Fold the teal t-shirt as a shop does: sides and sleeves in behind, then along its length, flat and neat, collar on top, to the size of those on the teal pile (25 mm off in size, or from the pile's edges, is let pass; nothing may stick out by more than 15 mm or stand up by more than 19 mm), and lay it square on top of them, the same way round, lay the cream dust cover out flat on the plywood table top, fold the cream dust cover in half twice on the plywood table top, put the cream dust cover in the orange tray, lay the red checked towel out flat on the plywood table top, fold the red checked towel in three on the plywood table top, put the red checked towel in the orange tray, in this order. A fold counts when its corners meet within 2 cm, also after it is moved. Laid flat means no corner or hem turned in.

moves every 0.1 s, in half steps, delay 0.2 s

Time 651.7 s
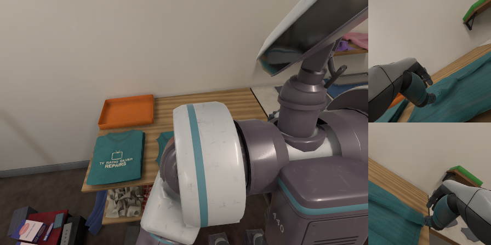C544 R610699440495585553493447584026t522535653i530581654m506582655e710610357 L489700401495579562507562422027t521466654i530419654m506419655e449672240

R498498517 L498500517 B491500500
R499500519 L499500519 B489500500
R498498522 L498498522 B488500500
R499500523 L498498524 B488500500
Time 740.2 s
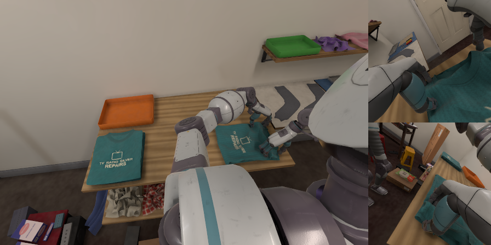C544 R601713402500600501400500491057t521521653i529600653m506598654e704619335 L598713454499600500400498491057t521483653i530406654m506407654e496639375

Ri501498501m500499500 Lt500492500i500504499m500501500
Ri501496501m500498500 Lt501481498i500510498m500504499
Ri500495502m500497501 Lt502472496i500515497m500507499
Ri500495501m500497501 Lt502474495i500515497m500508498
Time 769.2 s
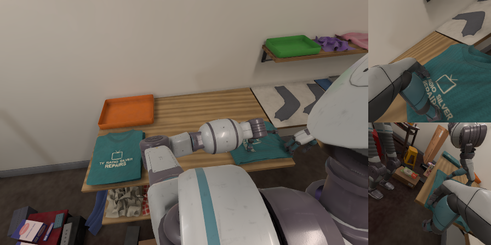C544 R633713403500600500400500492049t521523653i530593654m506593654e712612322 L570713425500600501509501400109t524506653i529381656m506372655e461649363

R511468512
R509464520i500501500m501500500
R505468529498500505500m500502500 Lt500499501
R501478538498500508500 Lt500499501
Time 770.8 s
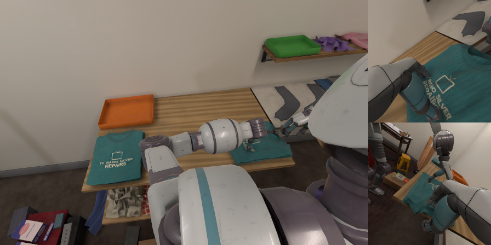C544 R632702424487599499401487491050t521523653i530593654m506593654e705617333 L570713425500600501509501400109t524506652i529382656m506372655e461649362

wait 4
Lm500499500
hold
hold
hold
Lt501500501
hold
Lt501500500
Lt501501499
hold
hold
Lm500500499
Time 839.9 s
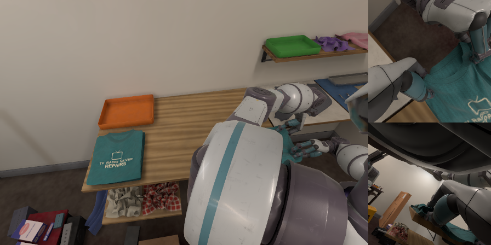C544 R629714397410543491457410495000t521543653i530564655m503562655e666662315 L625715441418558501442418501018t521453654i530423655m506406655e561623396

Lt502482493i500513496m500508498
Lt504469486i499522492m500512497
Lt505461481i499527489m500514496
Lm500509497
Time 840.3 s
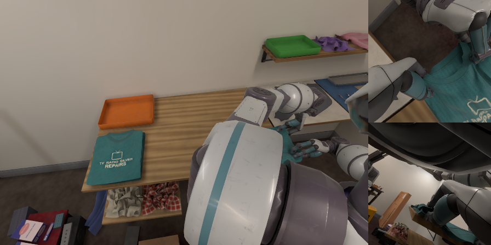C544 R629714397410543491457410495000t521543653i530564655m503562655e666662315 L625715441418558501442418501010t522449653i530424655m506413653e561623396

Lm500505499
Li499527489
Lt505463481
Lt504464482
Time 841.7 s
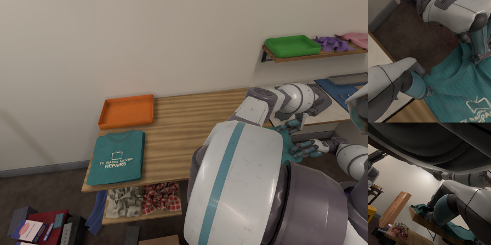C544 R629714397410543491457410495000t521543653i530564655m503562655e666662315 L625715441418557500443418501006t520447653i530424655m506418652e562623395

Lt505472488i499522492m500502500
Lt504471488i498522492
R500498500501500497500 L499498503t505470487i498523491m500503499
R500492500500500496500 L499492503501498497500i499524491
R500484500499500494500e529492479 L499484503500498496500t505469486i499525491m500503499
R500476500501500493500 L497476502500498496500t505468485i499525490
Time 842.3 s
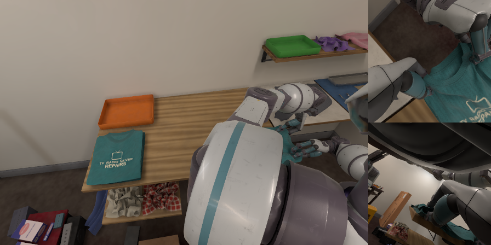C544 R629713397411545491456411495000t521543653i530564655m503562655e668662314 L625714441418557500443418500005t520447653i530424656m506419652e561623396

R499468498502500492500 L498468501501498493500t505467485i498526490m500504499e471478521
R498464497501502490500 L497462502501498493500t505466484e465474524
R495462496500502488500 L494458501501498493500t506465483i498527489e464474525
R493464495500502488500 L492462498498498492500m500505498
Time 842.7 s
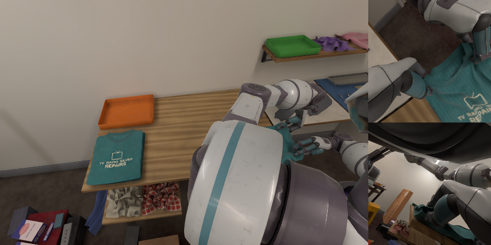C544 R629707397414550491450414495000t521543653i530564655m504561654e675660308 L624708442421561500439421499004t519446653i530424656m506419653e555619400

R492460498501500490500 L491460500500500491500t507464482i499528488
R490460499501500490500 L488458502500500491500t506463482i497529488
R486460499501500490500 L485460502500500491500t506462481m501506498
R485460497501500490500e529482482 L484462500498500492500
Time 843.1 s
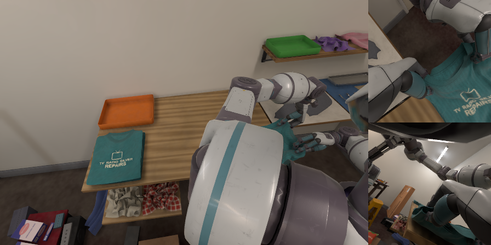C544 R627700397418557492443418494000t521543653i530564655m504561654e682658303 L623700442424565500435424499004t520446653i532425656m506419652e546615405

R484462495502500492500e526482485 L484464500498500492500
R486468496501500493500 L485468497499500494500
R487474498502500495500 L487474498499498494500
R490480499500502496500 L490482499
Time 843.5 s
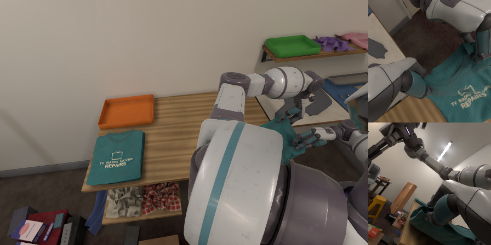C544 R624693396423563492437422494000t521543653i530564655m504561654e687654299 L620692441428570500430428499004t520445653i532424656m506419652e537612409

R495490498 L494490501499500498500
R497496499500500500500
hold
hold
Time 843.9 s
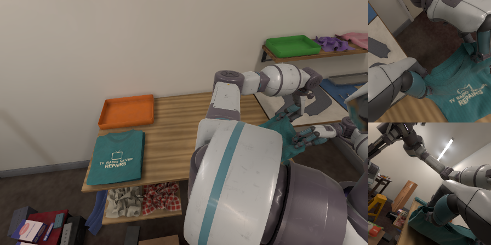C544 R623690396424565493436424494000t521543653i530564655m504561654e689653298 L618690441430571499429430499004t520445653i532424656m506419652e534611410

hold
hold
R497492499499500498500 L496492500499500498500
R492482498500500496500 L490482499500500496500
R485470497501500493500 L483468498501498493500
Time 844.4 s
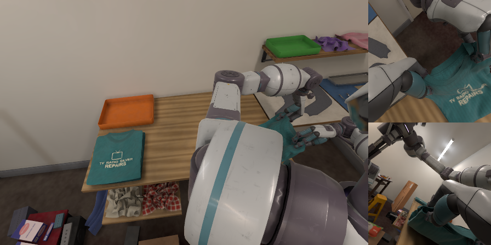C544 R623690396424565493436424494000t521543653i530564655m504561654e689653298 L618690441430571499429430499004t520445653i532424656m506419652e533611410

R477460497501498493500 L476460495501498493500e454478512
R473452497501498490500e521476500 L470452496500498491500e445474512
R472446495501498490500e523470501 L469446497499498489500e438474512
R471444493500498488500 L466444496498498488500
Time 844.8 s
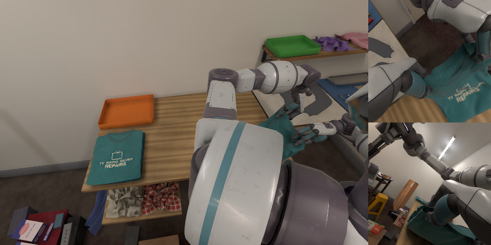C544 R620683396427568492432427493000t521543653i530564655m504561654e692650298 L615683441433574499426433498003t520445653i532424656m506419652e524607412

R469442494501498490500 L467442494499498489500
R470442496503498489500 L465442495499498489500
R470444496503498489500 L468442495500498488500
R470442496500498488500e516466512 L466442496500496488500
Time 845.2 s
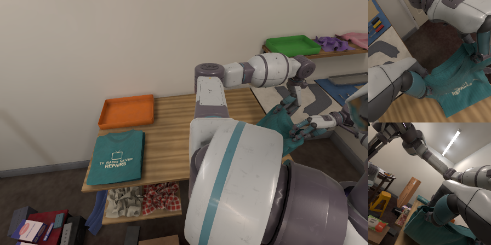C544 R614672395433574492426433491000t521543653i530564655m504561654e695644298 L608672440439580498420439497003t520445653i533424656m506419652e511603414

R470444496500498488500e515464515 L468442495499496489500i496530487
R469444494501498490500e512466516 L463444496499496489500
R469444494501496490500 L462446494499498489500
R467444494503496489500 L459446493500496491500i489524490
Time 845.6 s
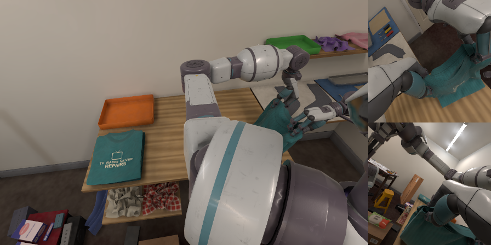C544 R608661394440580492421440489000t521543653i530564655m504561654e698638301 L602661439446584497416446495001t520444653i538427655m506419653e498599414

R467444494503496489500 L462444494500496491500i488522490e444474495
R467446494500496488500 L460444495500496491500
R468444493500496488500e503460526 L461442496500496491500t515467484i500527488
R468444493502496487500e503458526 L461444496500496491500
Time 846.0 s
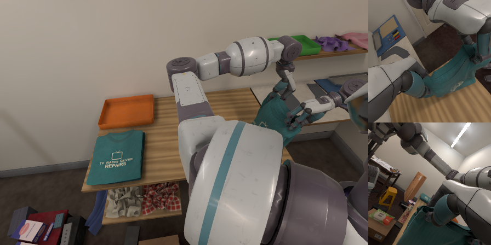C544 R602650393447584492417446486000t521543653i530564655m504561654e699631306 L594650437453588497412453493000t509441650i527428655m506416653e486595413

R474444494503498489500e503458526 L466444496500496491500
R476444495501498490500e501460527 L469444494500496491500i493523489m500509497
R482442496500496488500e500458528 L476440498500496491500i492521490
R486438496501496490500e500456528 L480438497500498491500
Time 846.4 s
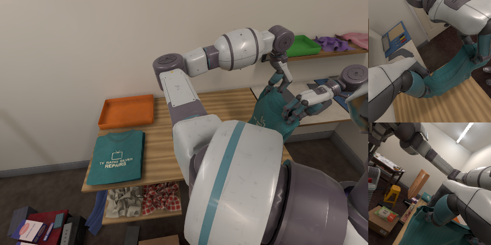C544 R596638392455589492413454483000t521543653i530564655m504561654e699623311 L587639436459591496409459490000t514440651i538432654m507416653e476591411

R489438497501498490500e499456523 L483440498500498491500i489517492
R492440498501498493500e498458522 L483440498501498493500
R492436498501498493500e497454523 L486434499501498493500t512468484i491519491
R494436497502498492500 L487434501501496493500i496523490
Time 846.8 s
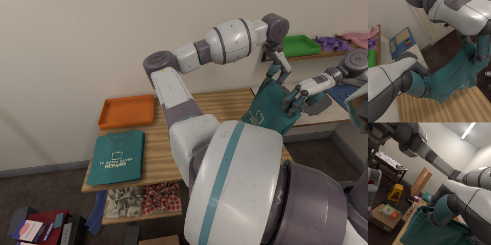C544 R593626391462592492410461481000t521544653i530564655m504561654e699614317 L583627435465594495407465488000t512439650i535432654m506415653e470587409

R495436498502498492500 L489436501501496493500
R497442499501498493500 L492440502501498493500m500511497
R499450498501498493500 L494448501501498493500t520468485i503524488
R502460499499498494500e498466513 L497460502
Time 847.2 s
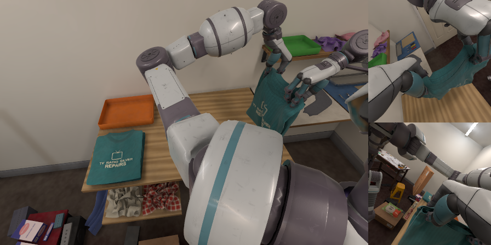C544 R592613391467594493408466479000t521544653i530564655m504562654e698605321 L581613434471596496405471486000t504440649i525430654m506415654e467583408

R500470500500498496500e499472510 L497470504501500497500
R502486499 L500484504i504524489
R501498497
hold
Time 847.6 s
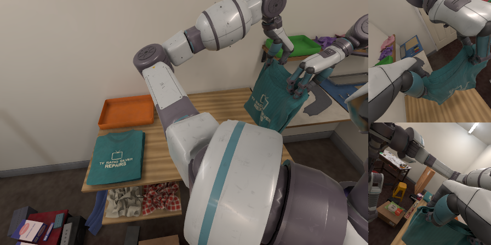C544 R591606391470595493408469477000t520544653i530564655m504562654e697600323 L581606434474597496405474485000t504440649i525431654m505415654e466582407

L499500503
hold
hold
hold
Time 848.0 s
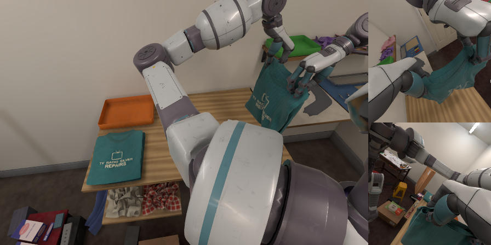C544 R592606391470595493408469477000t520544653i530564655m503562654e697600323 L581606434474597496405474485000t504440649i525430654m505415654e466582407

hold
hold
hold
hold
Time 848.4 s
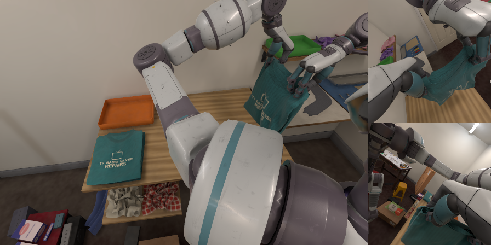C544 R591605391470595493408469477000t520544653i530564655m503562654e697600323 L581606434474597496405474485000t504440649i525431654m505415654e466582407

hold
hold
hold
hold
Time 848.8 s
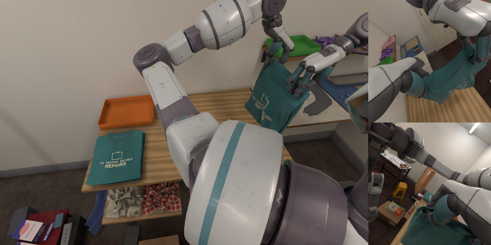C544 R591605391470595493408469477000t520544653i530564655m503562654e697600323 L581606434474597496405474485000t504440649i526431654m505415654e466582407

hold
hold
hold
hold
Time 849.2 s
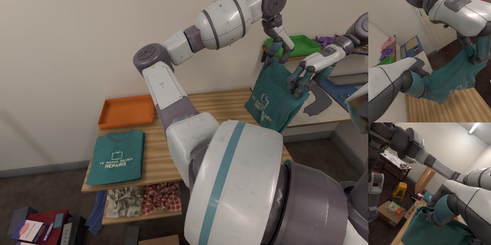C544 R591605391470595493408469477000t520544653i530564655m503562654e697600323 L581606434474597496405474485000t505440649i526431654m505414654e466582407

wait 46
B501500504
B503500510
B505500519
B507501526
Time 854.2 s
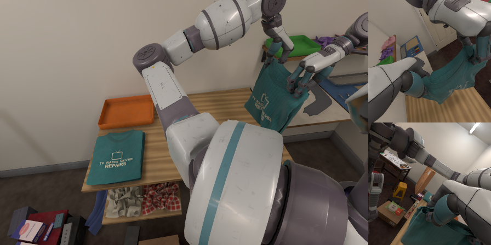C544 R590605391470595493408469476000t520544653i530564655m503562654e697600325 L579605434474597496405474484000t504439649i526431654m505414654e465582407

B509501534
Rt506540482 B511502541
B513502549
B515502555
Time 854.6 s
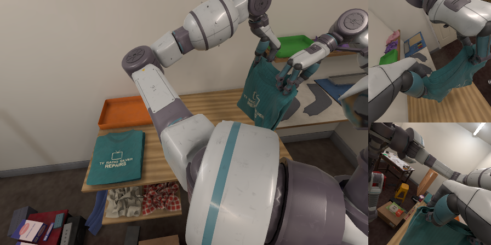C544 R580605398471595490410469468000t520544653i530564655m503562654e692600341 L564606440475596493407474476000t504439649i526431654m505414654e453582402

B516502561
B518502567
B519502572
B521503577
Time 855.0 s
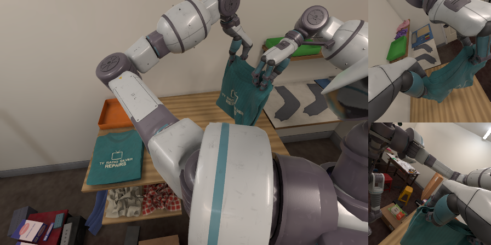C544 R559606407473595485417469453000t520544653i530564655m503562654e678600370 L537606445476597489412474460000t504439649i526431654m505414654e433582389

B521503581
B522504584
B523504586
B524504588
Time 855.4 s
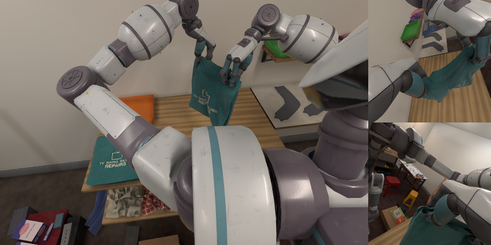C544 R529606413477595479430469436000t520544653i530564655m503562654e654600404 L498606446479597484423474442000t504439649i526431654m506414654e410582367

B524503589
B523503590
B523504590
B523504589
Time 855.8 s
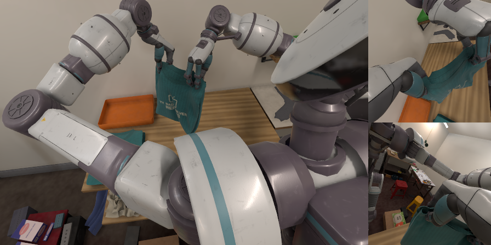C544 R494606412483595474448469420000t520544653i530564655m503562654e618600434 L457606436484597479440474424000t504439649i526432654m506414654e391582338

B524504587
B523503584
B522503581
B520503577
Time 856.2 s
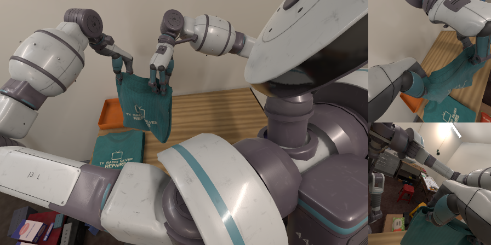C544 R462606402490595471469469410000t520544653i530564655m503562654e576600454 L419606416490597476461474412000t504439649i526432654m506415654e380582305

B519503573
B518502569
B517502563
B515502557
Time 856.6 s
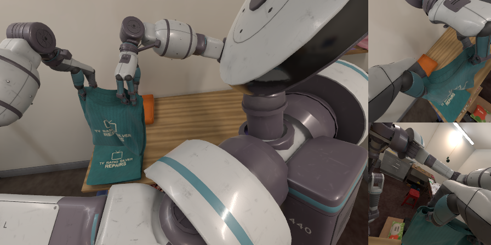C544 R437606387496595470488469405000t520544653i530564655m503562654e538600463 L393606393495597475480474406000t504439649i526432654m506415654e377582276

B513502550
B512501543
B510501536
B508501529
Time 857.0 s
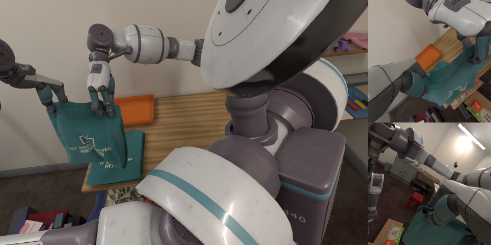C544 R422606375501595470502470405000t520544653i530564655m503562654e510600464 L377606373499597474494474404000t504439649i526432654m506415654e379582256

B505501521
B503500512
hold
hold
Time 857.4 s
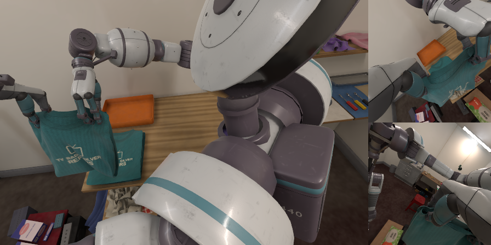C544 R415606368503595470509470405000t520544653i530564655m503562654e498600463 L371606364500597474500474403000t504439649i526432654m506415654e380582247

hold
hold
hold
R499500498500500500500 L499500498
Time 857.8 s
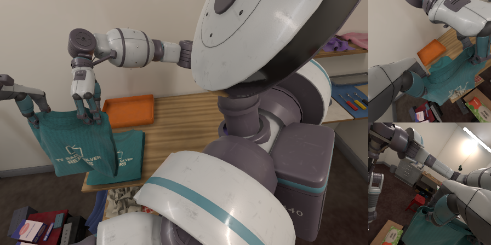C544 R416605368502595470509469405000t520544653i530564655m503562654e498600463 L372606364500597474500474403000t504439649i526432654m506415654e380582247

hold
hold
hold
hold
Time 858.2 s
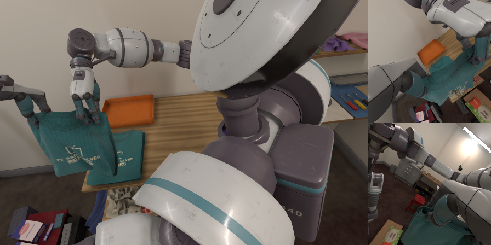C544 R416605368502595470509470405000t520544653i530564655m503562654e498600463 L372606364500597474500474403000t504439649i526432653m506415654e380582247

hold
hold
hold
hold
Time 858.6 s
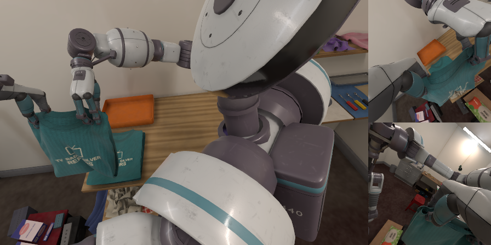C544 R416605368502595470509470405000t520544653i530564655m503562654e498600463 L372606364500597474500474403000t504439649i526432653m506415654e381582247

hold
hold
hold
hold
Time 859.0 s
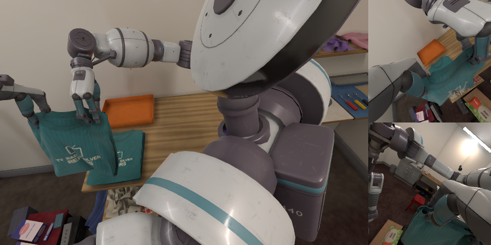C544 R416605368502595470509470405000t520544653i530564655m503562654e498600463 L372605364500597474500474403000t504439649i526432653m506415654e381582247

hold
hold
hold
hold
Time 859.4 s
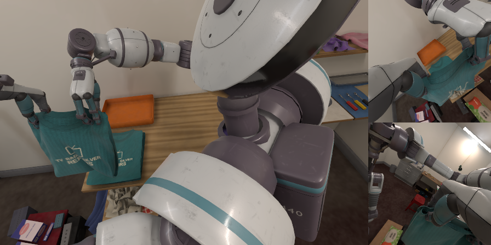C544 R416605368502595470509470405000t520544653i530564655m503562654e498600463 L372606364500597474500474403000t504439649i526432653m506415654e381582247

hold
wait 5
R501502502 L497502502
R501514502499500498500e490550490 L497516502e494534510
R498534501e474608478 L495536503499500498500e488578520
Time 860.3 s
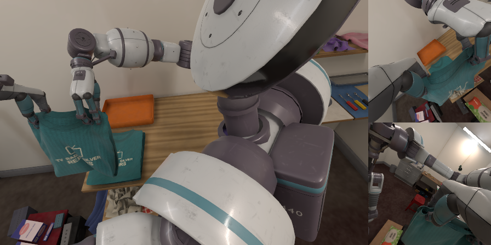C544 R416605368502595470509470405000t520544653i530564655m503562654e498600463 L372606364500597474500474403000t504439649i526432653m506415654e380582247

R497558499498500497500e464650472 L494560501498500497500e483614528
R495562503e463648470 L490564503e483618530
R498556501e466630473 L494556501e485608527
R502546499e471608477 L500544500498500501500e487592526
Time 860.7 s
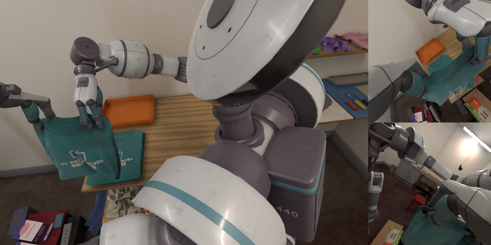C544 R415615368504595469508468405000t520544653i530564655m503562654e492625458 L371616364502596474500474404000t504439649i526432653m506415654e378601251

R506538499e473590481 L503534498e489582525
R506536499e476584481 L502534499e490578524
R503538501e476580481 L498536501e492576523
R500534500501500502500e475576480 L497534502501500502500e493574525
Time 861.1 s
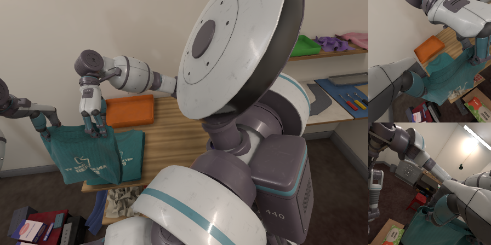C544 R416624368503595469508469405000t520544653i530564655m503562654e487645454 L372625364501596473500473404000t504439649i526432653m506415654e376619255

R500524500e473564481 L498522501e492568527
R503508498e476544481 Le494550526
Re486520487 L500496500
hold
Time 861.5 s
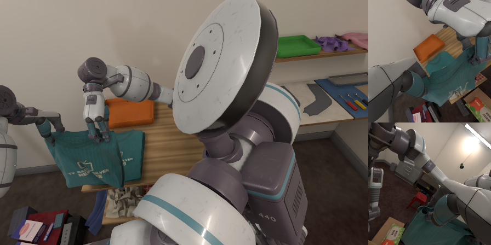C544 R415630368503595469508469405000t520544653i530564655m503562654e482658450 L371630364501597474500474403000t504439649i526432653m506415654e374632259

hold
hold
hold
hold
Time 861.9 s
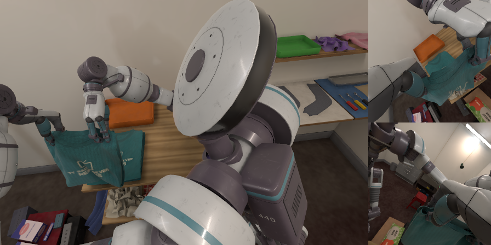C544 R416629368502595469509469405000t520544653i530564655m503562654e481659449 L372629364500597474500474403000t504439649i526432653m506415654e374632260

hold
hold
hold
R503504501 L498506501
R503506501 L500512500e500494488
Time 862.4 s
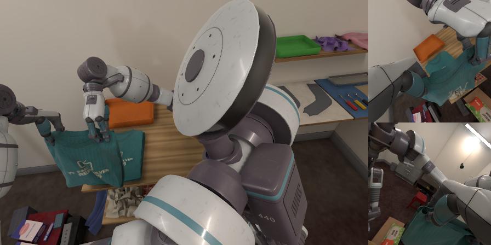C544 R416629368502595469509469405000t520544653i530564655m503562654e481659449 L372629364500597474500474403000t504439649i526432653m506415654e374632260

R504508503502498499500 L503520501498500501500e500490484
R504510503 L504524503498498501500e501490481
R505512504 L504530503497498499500
R506516506499498498500 L504532503
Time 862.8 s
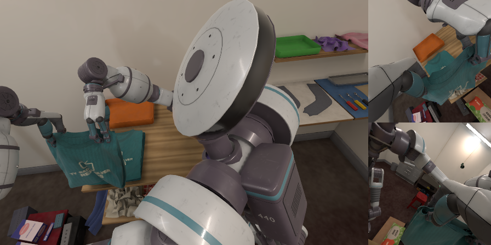C544 R416630368503595470509470405000t520544653i530564655m503562654e481659449 L372632364500596473501473404000t504439649i526433653m506415654e374631258

R502518508 L502532503497498499500
R501518511497498499500 L499530507
R500520516 L498526513496500500500
R501520522496500500500 L497522520
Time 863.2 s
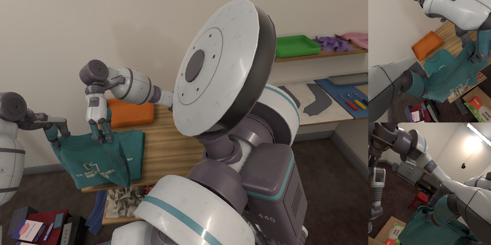C544 R416633370503595469510469405000t520544653i530564655m503562654e483661449 L373638365500596472502472404000t504439649i526433653m506415654e375633257

R498522529495500498500 L496520525496500500500
R498522533 L493520529496500500500
R496524534497500499500 L494520531496500500500
R498522533496500500500 L496520530496500500500
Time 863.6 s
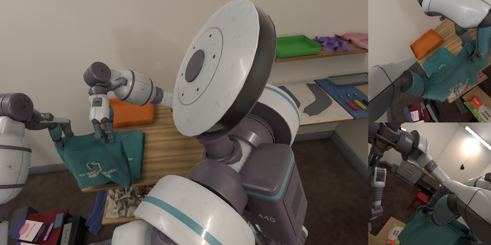C544 R416637374504594467510466406000t520544653i530564655m503562655e487664450 L373642369500595469502469405000t504439649i526433653m506415654e374634261

R499522531 L495520528496500500500
R500522528497500499500 L497520527496500500500
R499524526496500497500 L496522525
R497524527 L495522524497500499500
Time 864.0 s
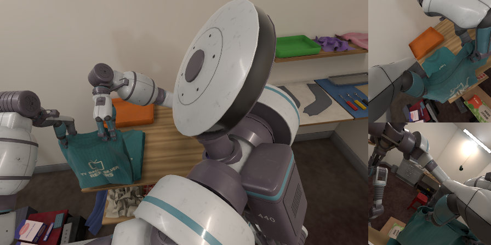C544 R415641380504593464510464407000t520544653i530564655m503562655e490667451 L372646374500594466502466406000t504439649i526433653m506415654e374635267

R497522527497500499500 L493522525496500500500
R497522527496500500500 L494522526496500500500
R500524528 L496524525
R500524528497500499500 L498524524497500499500
